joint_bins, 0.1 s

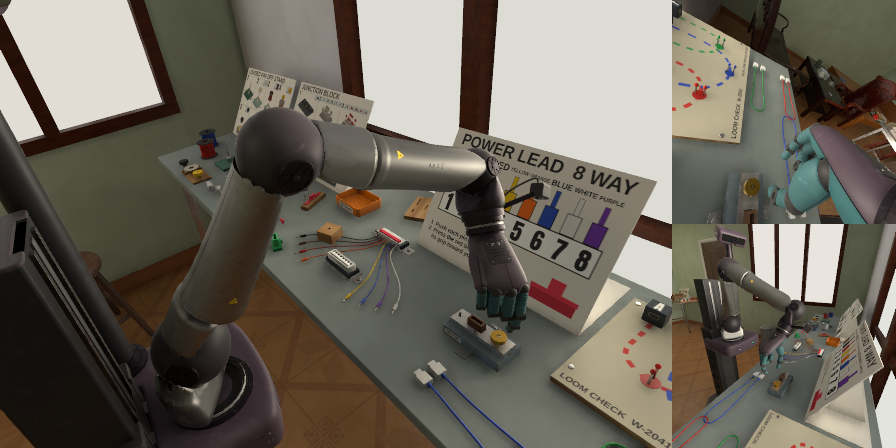R joints 30 33 29 85 -50 86 124, 513 -197 121, 0 0 -100, -42 -91 0, 24, tips 15 19 124, 15 74 125, 6 43 74, -10 40 66, -21 39 60. Torso joints 542. Base. Camera 70 -523 650, 38 75 -53, 85 -51 -12

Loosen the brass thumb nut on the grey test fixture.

125 135 126 117 135 141 143 64 128 128 128 128 128 128 128 128 128 128 128 128 128 128 128 128 128 128 128
